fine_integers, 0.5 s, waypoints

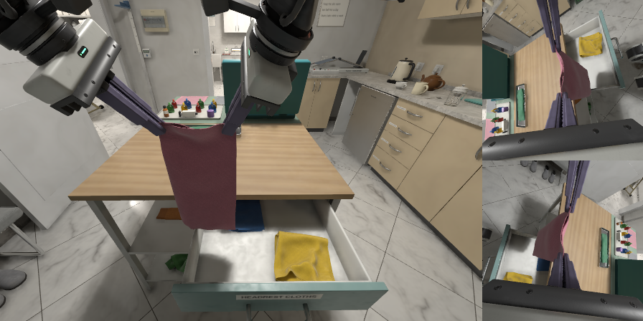R 495 24 1113, 43 38 -82, 89 1 46, 3. L 495 167 1113, 43 -38 -82, -89 -1 -46, 3. Base. Head 0 34. Camera 159 0 1259, 83 0 -56, 0 -100 0
49519,2396,111300,19664,21791,9130,276,49472,16698,111322,-19853,21679,-9143,275,0,0,0,-13,5945

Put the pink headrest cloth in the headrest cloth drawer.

44590,-5346,108338,20495,22292,8244,31,44438,9014,108263,-20621,22198,-8350,0,-13,-2,2,-13,5967
